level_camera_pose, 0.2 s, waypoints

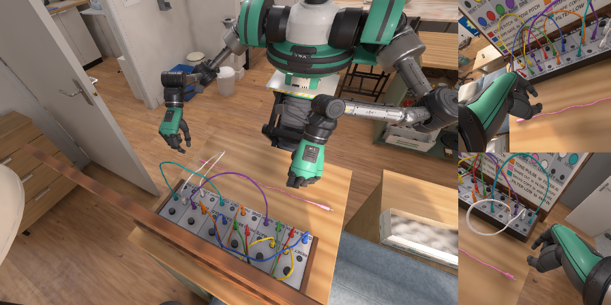R -192 500 497, 20 98 -9, -42 1 -91, 7, tips 15 31 124, 15 63 125, 7 43 72, -10 40 65, -22 39 59. L 135 505 350, -13 98 17, 31 -12 94, 7, tips 15 -31 124, 15 -63 126, 6 -43 74, -9 -40 66, -21 -39 60. Base. Camera 635, -6 73 68, 100 8 0
R452625374520598491458501409007t500500500i500500500m500500500r500500500l500500500 L534626338487598517531488594007t500500500i500500500m500500500r500500500l500500500 B500500500

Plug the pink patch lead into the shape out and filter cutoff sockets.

R454627376506600498457501410007i501500500m499500501r500500501l501501499 L540630336500600509533492594007t500501500i500501499l499500499
